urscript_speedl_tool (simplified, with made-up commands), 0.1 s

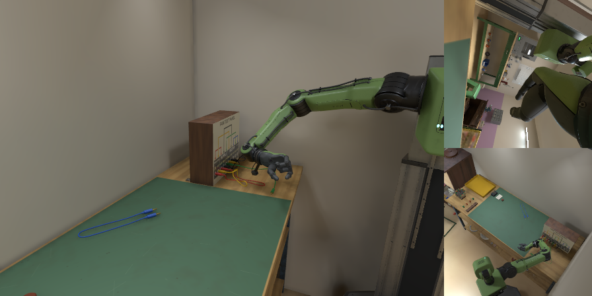R 207 355 854, -10 17 -98, 97 -20 -13, 9, tips 15 29 124, 15 64 125, 6 43 74, -10 40 66. Base. Camera 478, 0 28 96, 100 -1 0

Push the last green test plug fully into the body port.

speedl(in_tool([0.080, -0.038, -0.174, 0.08, 0.30, 0.23]), a=5)
rq_move(230)
set_thumb([0.000, 0.000, 0.000])
set_index([0.000, 0.000, 0.000])
set_middle([0.000, 0.000, 0.000])
set_ring([0.000, 0.000, 0.000])
set_base([0.000, 0.000, 0.00])
